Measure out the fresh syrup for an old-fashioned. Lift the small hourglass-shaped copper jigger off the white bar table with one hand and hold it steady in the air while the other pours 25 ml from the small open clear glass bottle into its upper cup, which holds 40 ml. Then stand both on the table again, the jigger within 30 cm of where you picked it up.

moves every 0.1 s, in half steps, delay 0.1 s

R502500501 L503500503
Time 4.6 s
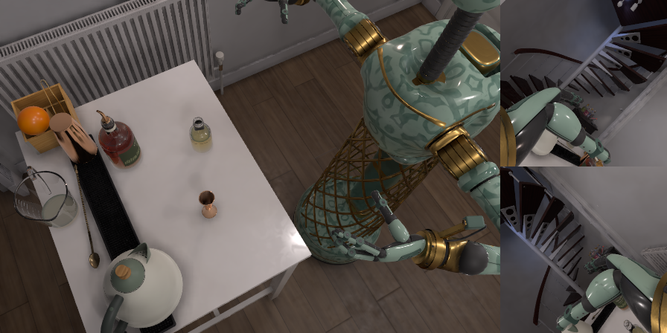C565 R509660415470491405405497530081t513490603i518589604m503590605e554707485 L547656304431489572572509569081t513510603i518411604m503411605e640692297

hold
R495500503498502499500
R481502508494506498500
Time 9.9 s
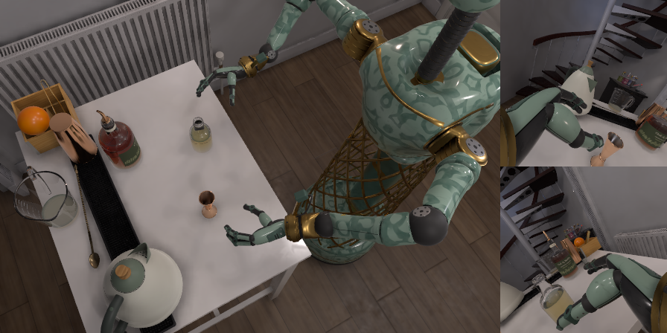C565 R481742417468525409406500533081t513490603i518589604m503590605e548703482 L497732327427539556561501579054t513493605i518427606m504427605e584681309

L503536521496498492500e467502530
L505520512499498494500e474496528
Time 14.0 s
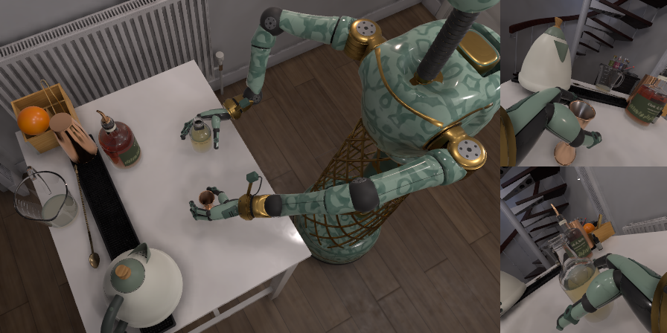C565 R470755390468526409406500533081t513490603i518589604m503590605e521702451 L474749345436544563570500572045t513488605i518431605m504431605e566702331

Lm500499500
hold
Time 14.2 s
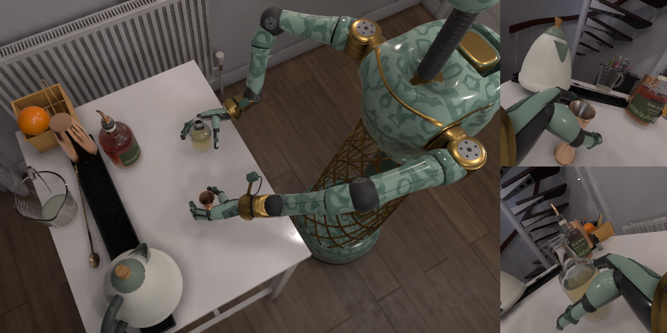C565 R470755390468526409406500533081t513490603i518589604m503590605e521702451 L474749345436544563570500572048t513491605i518430605m504430605e566702331

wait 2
Rt500504501i500496501m500496500 Lt500496500i500504500m500504500
Rm500495500 Lt500495500i500505500m500505500
Rt500504501i500495501m500495500 Lt500495500i500505500m500505500
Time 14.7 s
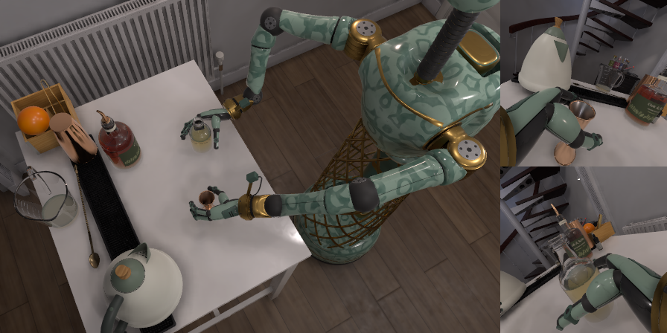C565 R470755390468526409406500533081t513491604i518587605m503588605e521702451 L474749345436544563570500572046t513490605i518432605m504431605e566702331

Rt500507500i500494500m500495500 Lt500495500i500505500m500505500
Rt500506500m500495500 Lt500496500i500505500m500505500
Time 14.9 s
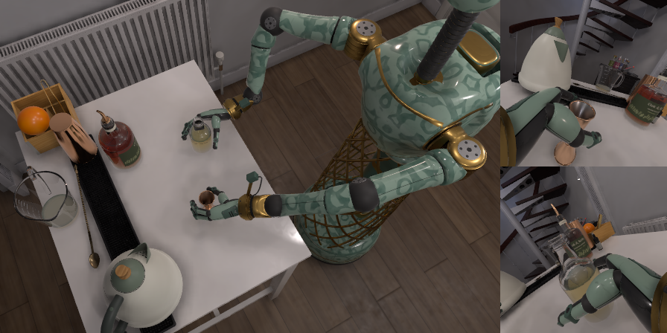C565 R470755390468526409406500533078t513494604i518584605m503585605e521702451 L474749345436544563570500572040t513487605i518435605m504434605e566702331

Rt500505500i500496500m500495500 Lt500496500m500505500
Rt500505500i500495500m500495500 Lt500496500i500504500m500505500
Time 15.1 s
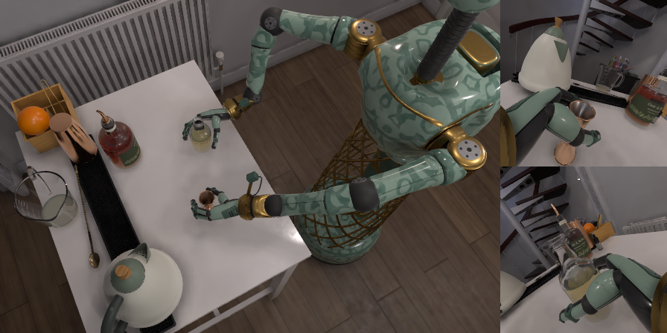C565 R470755390468526409406500533071t513498605i518580605m503582605e521702451 L474749345436544563570500572036t513485605i518437605m504437605e566702331

Rt500505500i500495500m500495500 Lt500496500i500504500m500505500
Rt500505500m500495500 Lt500496500i500504500m500505500
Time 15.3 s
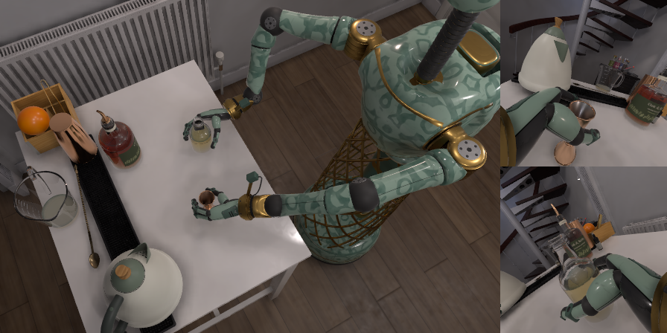C565 R470755390468526409406500533065t513501604i518577605m504579605e521702451 L474749345436544563570500572030t513483605i518440605m504440605e566702331

Rt500505500i500495500m500495500 Lt500495500i500504500m500505500
Rt500505500i500495500m500495500 Lt500495500i500504500m500505500
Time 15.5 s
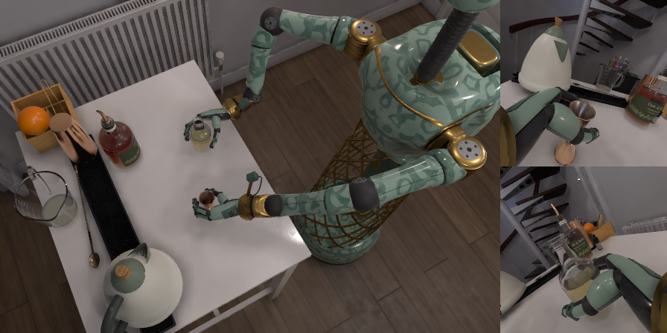C565 R470755390468526409406500533060t513503604i518575605m504577605e521702451 L474749345436544563570500572026t513481605i518442605m504443605e566702331

Rt500505500i500495500m500495500 Lt500495500i500504500m500505500
Rt500505500i500499500m500495500 Lt500495500i500504500m500505500
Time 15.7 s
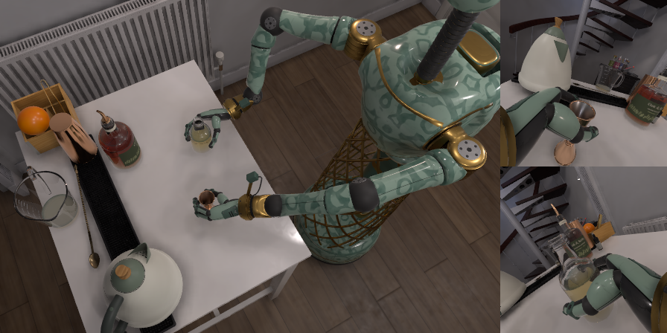C565 R470755390468526409406500533054t513506604i518572605m504573605e521702451 L474749345436544563570500572020t513478605i518445605m504446605e566702331

Rt500504500i500501500m500501500 Lt500495500i500504500m500505500
Rt500506500i500496500m500498500 Lt500495500i500504500m500505500
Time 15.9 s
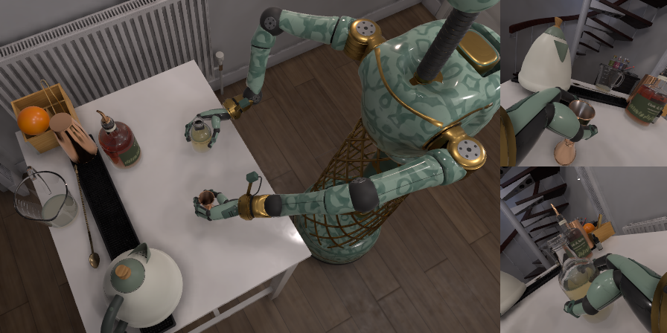C565 R470755390468526409406500533051t513508604i518571605m504572605e521702451 L474749345436544563570500572016t513476605i518447605m504449605e566702331

Rt501521497i500485499m500492499 Lt500495500i500504500m500505500
Rt502534491i499476495m500486497 Lt499500500i500499500m500505500
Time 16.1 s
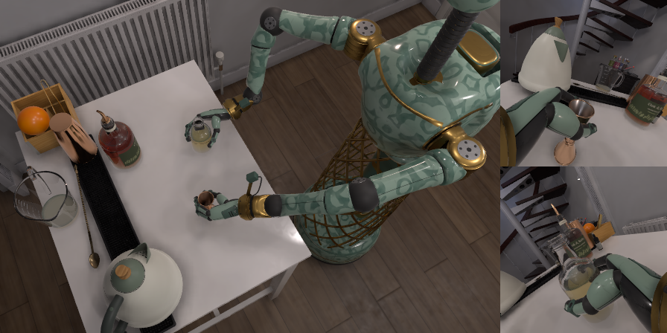C565 R470755390468526409406500533051t513509604i518572605m504573605e521702451 L474749345436544563570500572011t513473605i518449605m504451605e566702330

Rt503537489i499474495m500485497 Lm500505500
Rt503538487i499473493m500484496 Lt500495498i500502499m500500499
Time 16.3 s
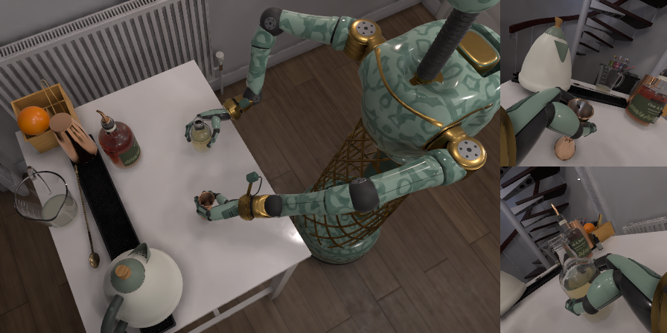C565 R470755390468526409406500533043t513513604i517567605m504569605e521702451 L474749345436544563570500572008t513472605i518449605m504455606e566702331

Rt504536487m500484496 Lt501491497i500506498m500500498
L509496502t501489496i500508498m500501498
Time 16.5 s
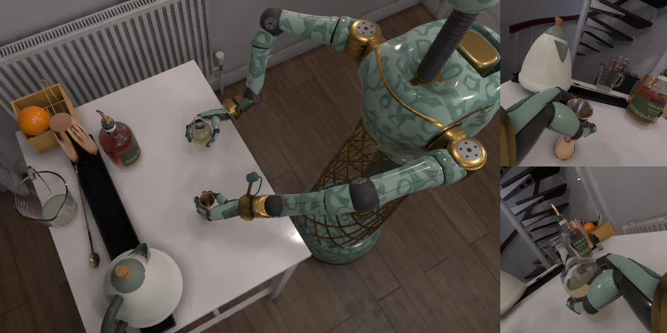C565 R470755390468526409406500533041t513514604i517566604m504569605e521702451 L474749345436544563570500572006t512471604i518449605m504456605e566702331

R503492500i500476495 L509490502t501491498
R503484500 L509484502m500501500
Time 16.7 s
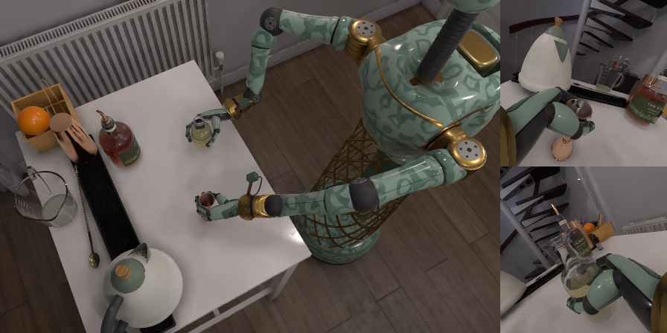C565 R470755390468526409406500533041t513514604i517566604m503568605e521702451 L474749345436544563570500572000t513467603i518452604m504456604e566702330

R506468499 L509470502t501495499
R507456498 L509456502
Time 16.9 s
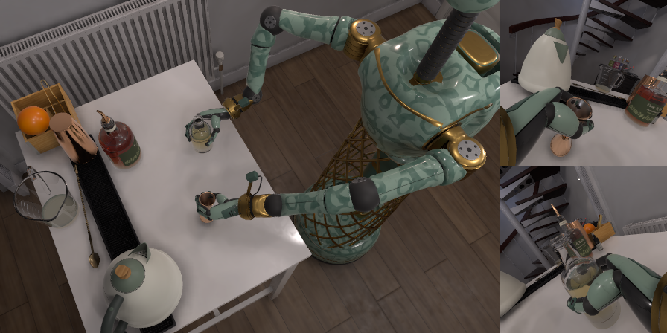C565 R469754390468526409406501533041t512514604i517566604m503568605e521702451 L474748345436544563570500572000t512467603i518453604m504457604e566701330

R506450499 L512452502
R506452499 L512454502
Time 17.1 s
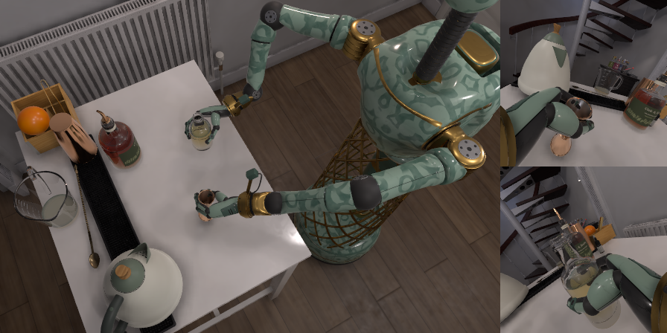C565 R470748390468526409406501533041t512514603i517566604m503568605e522697455 L474742345436544562570500572000t512467603i518452604m504456604e566693330

R506462499 L507462501
R504474498 L506474502
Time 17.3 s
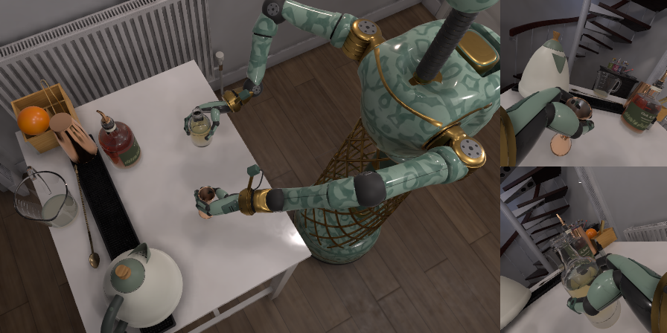C565 R470744390468526409406501533041t512514603i517566604m503568605e523696456 L474738345436544562570500572000t512467603i518452604m504456604e566691330

R501486498 L506486502
R503494500
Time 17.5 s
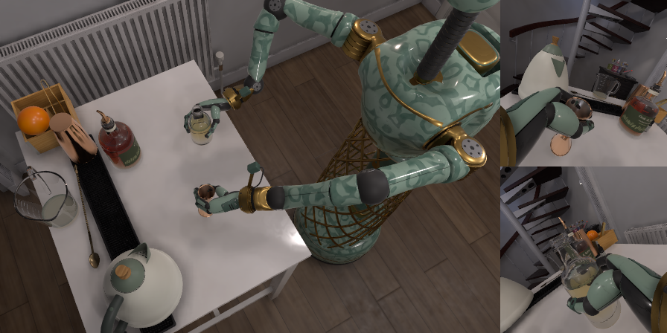C565 R470741390468526409406501533041t512514603i517566604m503568605e523694457 L474735345436544563570500572000t512467603i518452604m504456604e567689330

hold
R506496499
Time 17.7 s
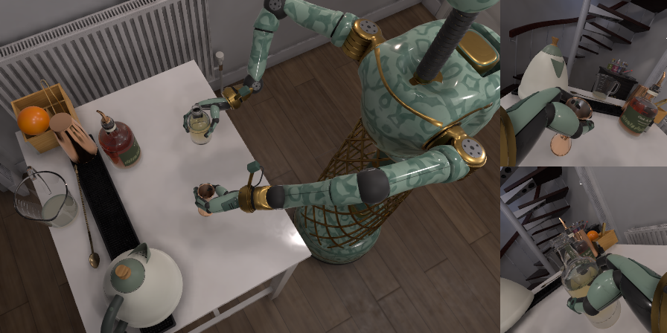C565 R470741390468526409406501533041t512514603i517566604m503568605e524694457 L474735345436544563570500572000t512467603i518452604m504456604e567689330

Lm500502499
hold
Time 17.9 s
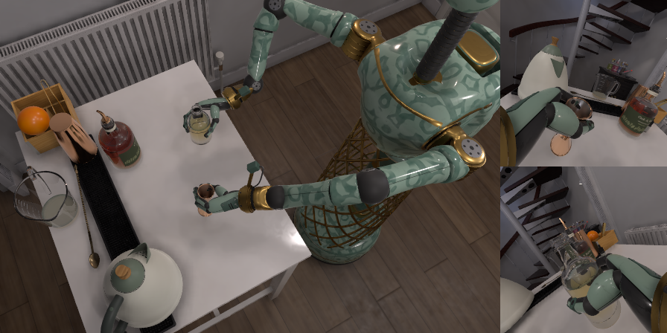C565 R470741390468526409406501533041t512514603i517566604m503568605e524694457 L474735345436544563570500572000t512467603i518452604m504457604e567689330

hold
L512496502
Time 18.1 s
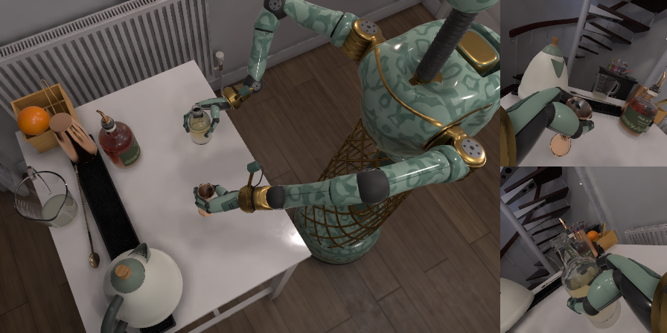C565 R470741390468526409406501533041t512514603i517566604m503568605e524694457 L474735345436544563570500572000t512467603i518452604m504457603e567689330

L514496501
R506496499
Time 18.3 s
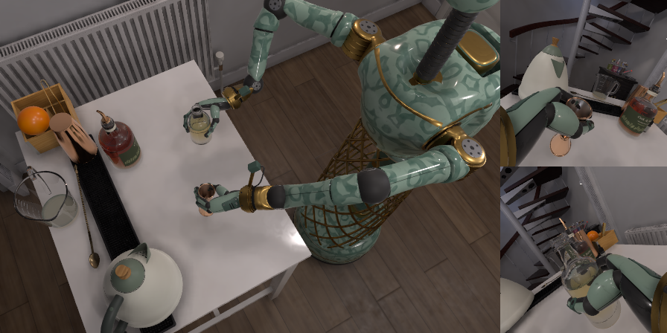C565 R470741390468526409406501533041t512514603i517566604m503568605e524694457 L475734345436544563570500572000t512467603i518452604m504457603e567688330

hold
hold
hold
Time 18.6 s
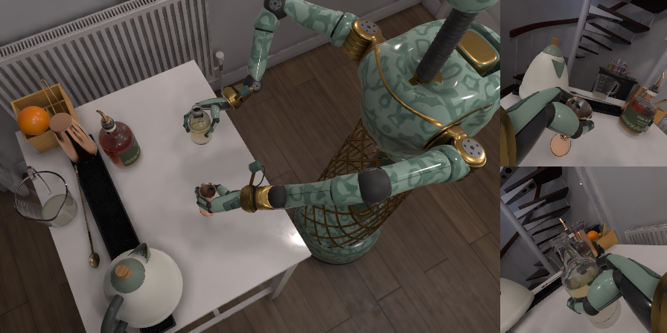C565 R470741390468526409406501533041t512514603i517566604m503568605e524694457 L475734345436544563570500572000t512467603i518452604m504457603e567687330

R505498497505500504500 L507498504500502500500
R506496492512502507500 L511498509502504501500
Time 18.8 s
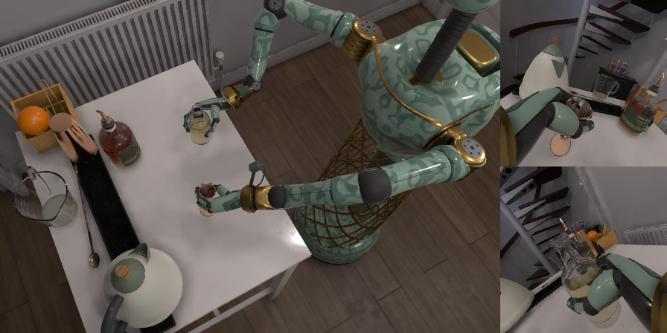C565 R470741390468526409406500533041t512514603i517566604m503568605e524694457 L475735345436544563570500571000t512467603i518452604m504457603e567687330

R509494486520504511500 L513496516503506500500
R512492482526506516500 L516496521503510500500e497506503
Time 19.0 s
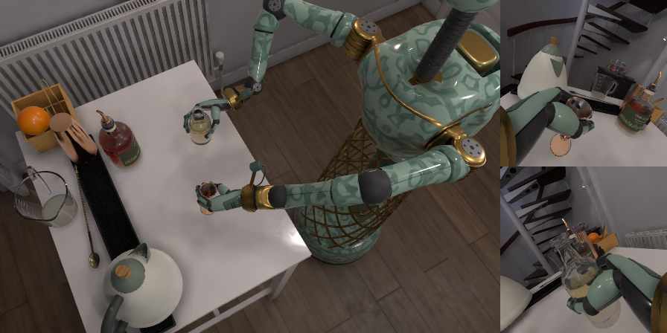C565 R470741389466530411406495534041t512514603i517566604m503568605e523693456 L476735347437543564571500570000t512467603i518452604m504457603e567688329

R512490479530506520500 L518496525503512500500e497508500
R511490480532504518500 L518496525503512500500
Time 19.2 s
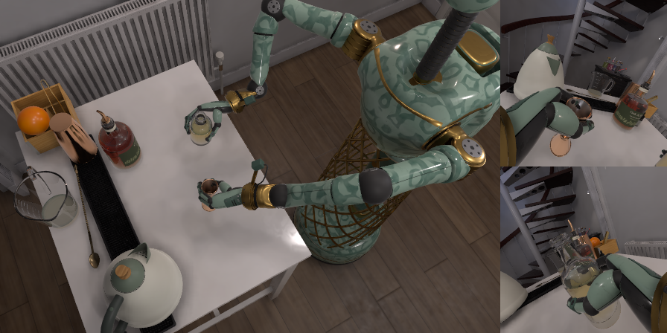C565 R471740386461539417408482535041t512514603i517566604m503568605e521691450 L477734350440543568575498566000t512467603i518452604m504457603e567687329

R510488482532504518500 L518496525503510500500
R510486482532504518500 L518496525503510500500
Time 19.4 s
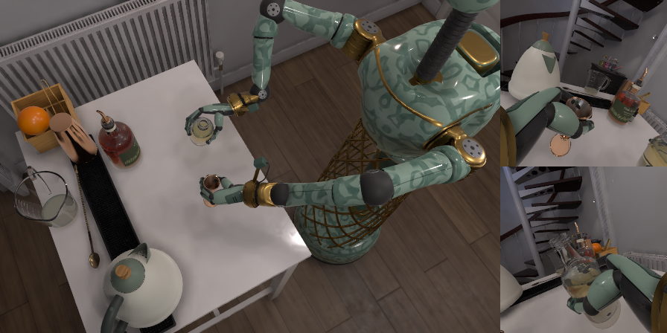C565 R471740384457546423410472534041t512514603i517566604m503568605e520688447 L479734353443542571577498564000t512467603i518452604m504457603e568686328

R510484482532504518500 L518496525503512500500
R511484483531506515500 L518496525504512498500
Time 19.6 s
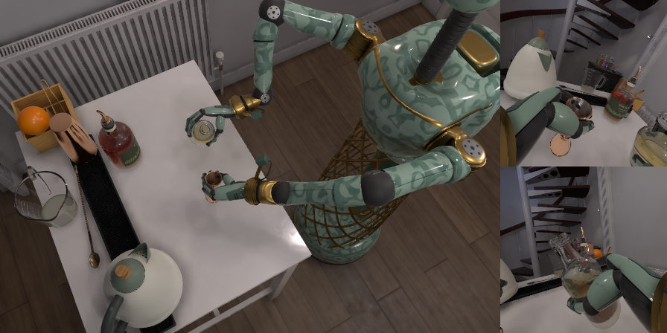C565 R472738383452552429413461531041t512514603i517566604m503568605e520686442 L480734355446542573580497560000t512467603i518452604m504457603e568687327

R511482483531504515500 L518496525503510500500
R511482483533504517500e499490463 L518496525504510501500
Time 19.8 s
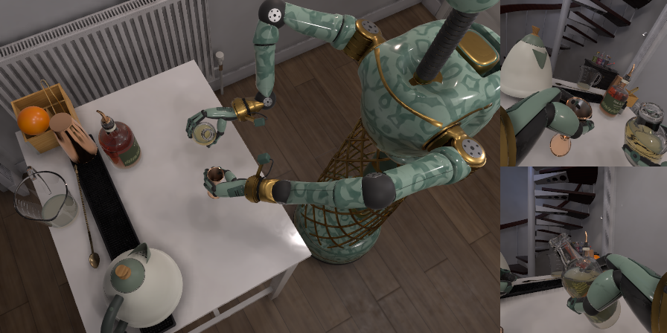C565 R472737381448556435415455529041t512514603i517566604m503568605e520685440 L481734357449541575582496558000t512467603i518452604m504457603e568687327

R510482485533504517500e501490462 L518496528504512501500
R509482486531502515500 L518496525503512500500
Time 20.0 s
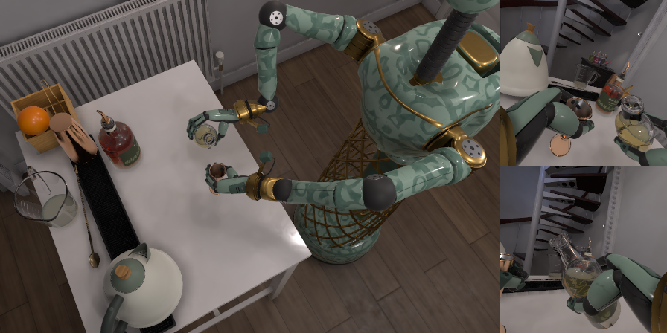C565 R473736380444560444419446524041t512514603i517566604m503568605e520683436 L482733360452540578584495554000t512467603i518452604m504457603e569687326

R509480486531502515500 L516496521503510500500
R509480489533502517500 L514496517503506500500
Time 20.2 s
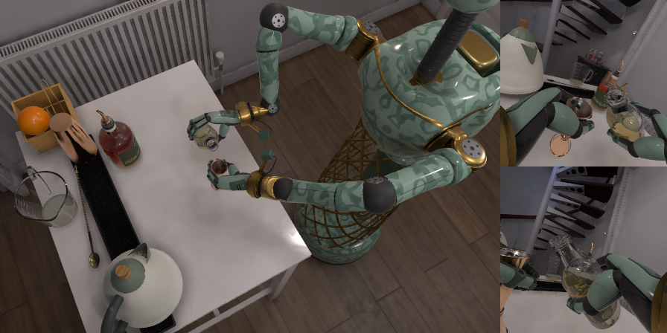C565 R473734378438564454424437516041t513514604i517566604m503568605e521679430 L483733363456539581586494550000t512467603i518452604m504457603e569689325

R508482494531502515500 L514496514503504500500
R504484498527500514500 L512498510500504500500
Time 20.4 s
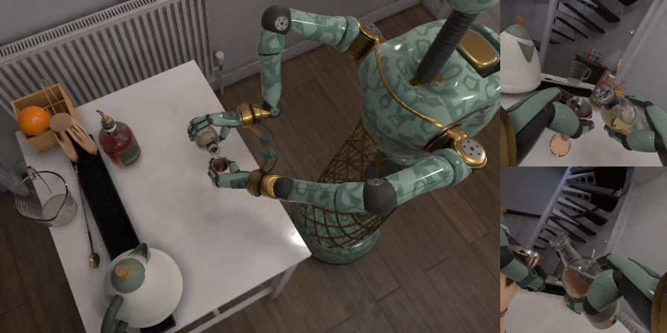C565 R473732378434565462428431508041t513514604i517566604m503568605e522677427 L484733364457538582587493549000t512467603i518452604m504457603e569689325

R504486501522500511500
R503488503516500508500 Lt501495499m500502499
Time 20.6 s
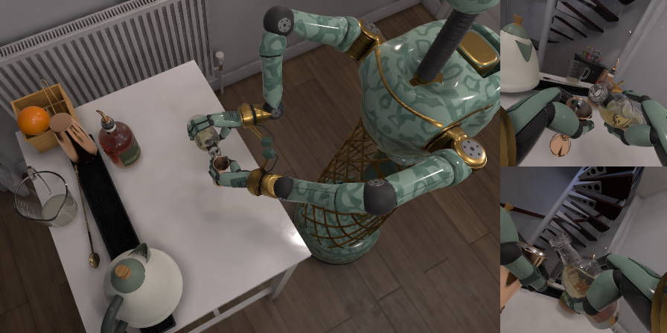C565 R473731378431565468431428502041t513514604i517566604m503568605e522676425 L484733365458539582588493548000t512467603i518452604m504457603e569689324

R503492503511500506500
R504494501507500504500
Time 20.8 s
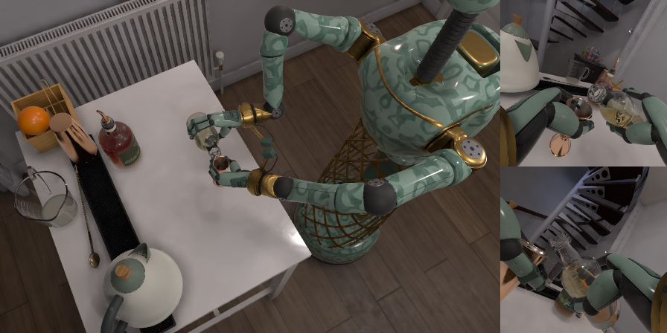C565 R473730378430565470432427499041t513514604i517566604m503568605e523675425 L484733365458539582588493548000t512468604i518453604m504458603e569689324

hold
hold
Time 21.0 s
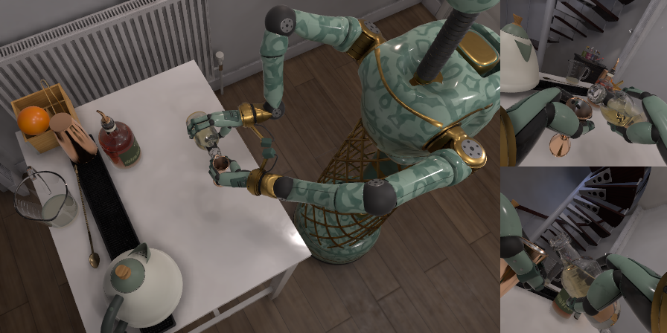C565 R473730378429565472433426497041t513514604i517566604m503568605e523675424 L484733365458539582588493548000t512468604i518453604m504458603e569689324

hold
L509496505
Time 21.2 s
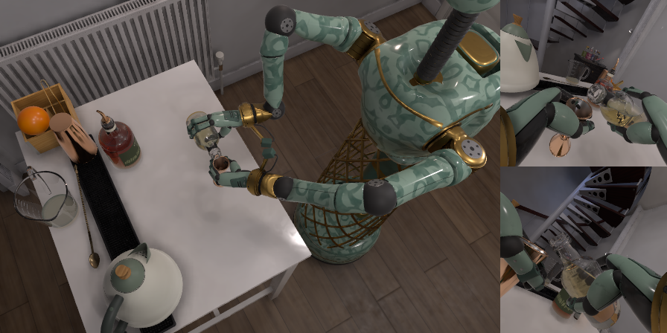C565 R473730378429565472433426497041t513514604i517566604m503568605e523675424 L484733365458539582588493548000t512468604i518453604m504458603e569689324

hold
L507498504
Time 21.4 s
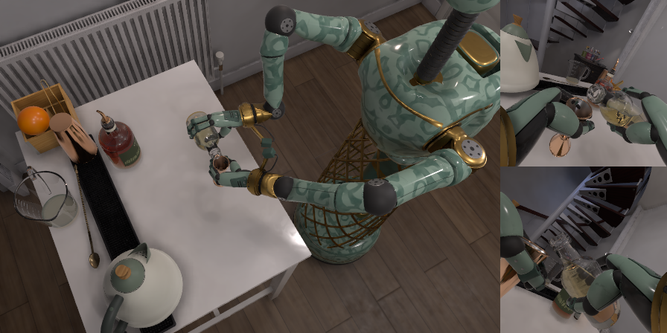C565 R473730378429565472433426497041t513514604i517566604m503568605e523675424 L484733365458539582588493548000t512468604i518453604m504458603e569689325

hold
hold
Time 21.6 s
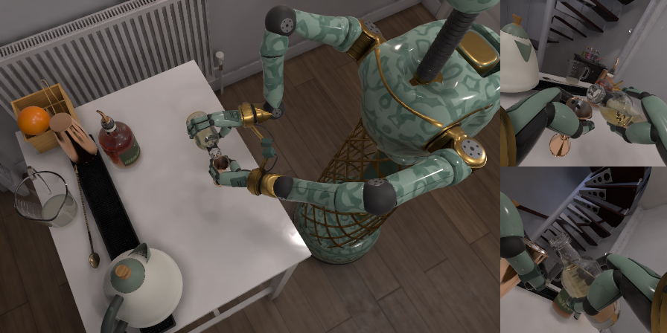C565 R473730378430565472433426497041t513514604i517566604m503568605e523675424 L484733365458539582588494548000t512468604i518453604m504458603e569689325

hold
hold
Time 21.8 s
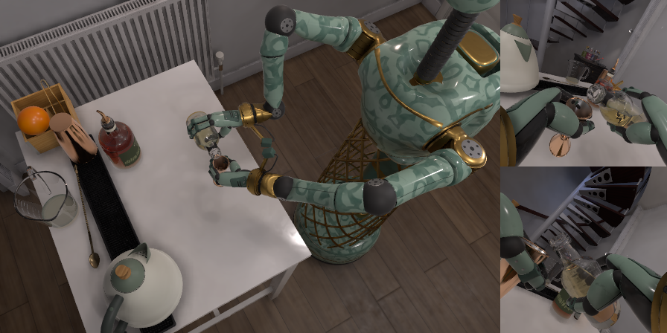C565 R473730378430565472433426497041t513514604i517566604m503568605e523675424 L484733365458539582588493548000t512468604i518453604m504458603e569689325

hold
hold
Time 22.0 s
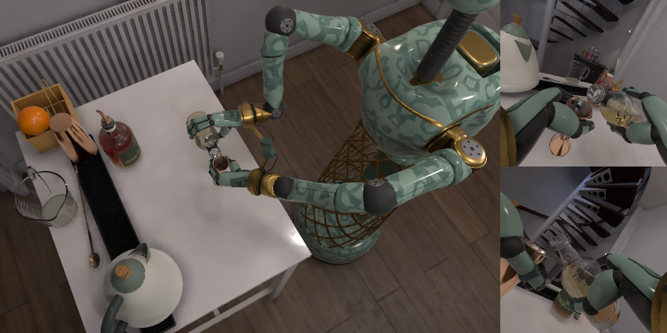C565 R473730378430565472433426497041t513514604i517566604m503568605e523675424 L484733365458539582588493548000t512468604i518453604m504458603e569689325

R508492499504500501500
R513488497509500505500
